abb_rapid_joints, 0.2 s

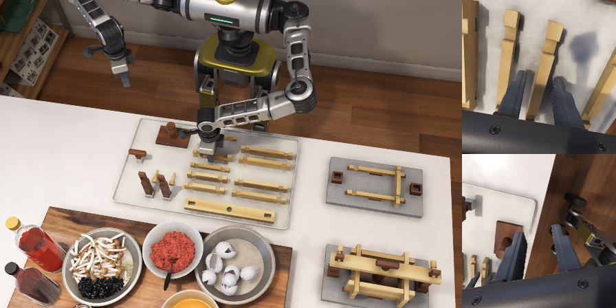R joints 140 62 -125 121 -66 88 -70, 350 -260 223, 0 0 -100, -84 -54 0, 32. L joints 89 21 -104 93 -92 76 -12, 440 54 30, 0 0 -100, -99 -11 0, 31. Torso joints 483. Base. Camera 1197 418 1432, -48 -19 -86, -30 95 -4
T_ROB_R: MoveAbsJ [139.5,61.8,-124.6,121.5,-66.4,88.2,-70.2], vmax, fine, tool0;
T_ROB_R: g_MoveTo 31.8;
T_ROB_L: MoveAbsJ [88.6,21.4,-103.8,92.8,-92.1,75.6,-11.9], vmax, fine, tool0;
T_ROB_L: g_MoveTo 31.2;
Set_torso [483.0];
Set_base [0.0,0.0,0.0];

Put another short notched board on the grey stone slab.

T_ROB_L: MoveAbsJ [88.7,21.4,-103.7,92.8,-92.0,75.8,-12.0], vmax, fine, tool0;
T_ROB_L: g_MoveTo 0.2;
Set_base [-0.2,0.0,0.0];
